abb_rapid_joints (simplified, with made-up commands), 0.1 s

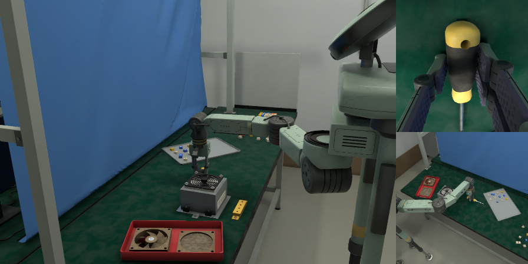R joints 68 92 -95 62 -92 86 -100, 747 -422 23, 1 -11 -99, 100 7 0, 32. Torso joints 605. Base. Camera 240 1002 712, 32 -89 -31, -94 -34 -2
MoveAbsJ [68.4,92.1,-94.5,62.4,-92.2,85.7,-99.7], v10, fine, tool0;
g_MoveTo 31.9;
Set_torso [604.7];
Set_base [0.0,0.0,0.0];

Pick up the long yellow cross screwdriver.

g_MoveTo 0.0;
Set_base [-0.1,0.0,0.0];
